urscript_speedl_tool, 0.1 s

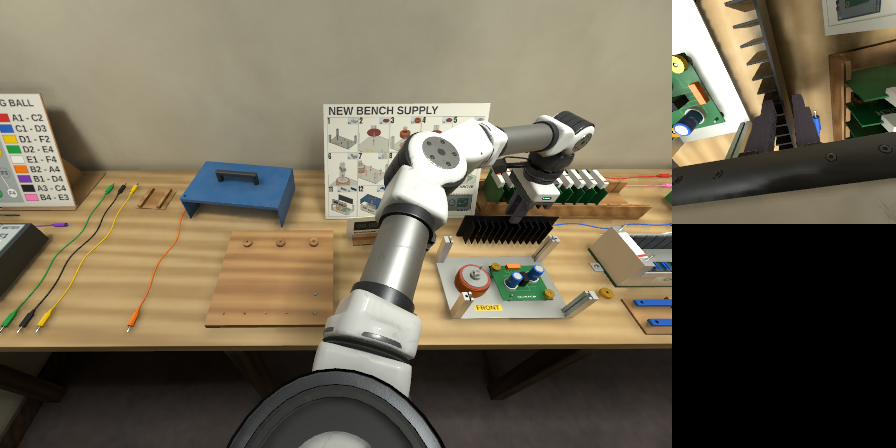R 438 523 501, 0 100 0, 2 0 100, 20. Base. Head 0 48. Camera 610, 0 74 67, 100 0 0

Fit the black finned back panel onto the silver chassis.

speedl(in_tool([0.003, -0.003, 0.006, 0.00, 0.00, 0.00]), a=5)
rq_move(219)
set_base([0.000, 0.000, 0.00])
set_head([0.00, 0.00])
